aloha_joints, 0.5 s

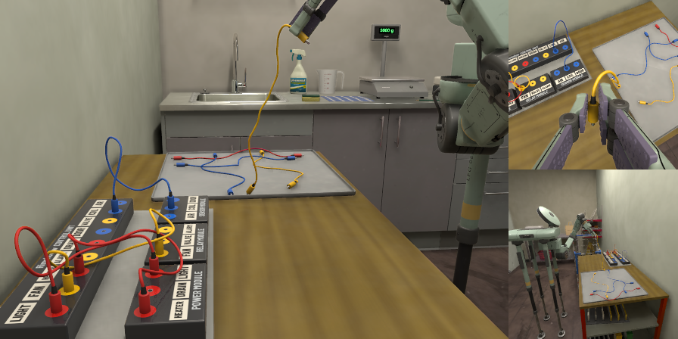R joints -73 107 32 108 65 101 -27, 601 35 393, 54 -28 -80, -46 -89 0, 12. Torso joints 612. Base. Camera 768 894 357, -9 -96 -27, -100 9 0
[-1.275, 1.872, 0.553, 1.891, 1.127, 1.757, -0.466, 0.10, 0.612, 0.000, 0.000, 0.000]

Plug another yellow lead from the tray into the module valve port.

[-1.548, 1.805, 0.618, 1.737, 1.090, 1.740, -0.086, 0.09, 0.610, 0.000, 0.000, 0.000]
